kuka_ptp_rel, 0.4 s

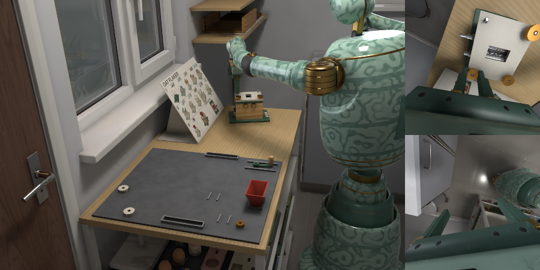R joints 116 101 -87 124 -132 134 -84, 324 -464 208, 1 0 -100, -86 50 0, 110. L joints 98 2 -83 42 121 -114 124, 640 64 131, -1 0 -100, -73 69 1, 24. Torso joints 262. Base. Camera -637 1407 772, 68 -59 -43, -67 -74 -5

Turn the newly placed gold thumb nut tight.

L: PTP_REL {A1 -0.72, A2 -0.17, A3 1.71, A4 -0.08, A5 -1.39, A6 -0.87, A7 -11.63}
L: GRIP(0.5)
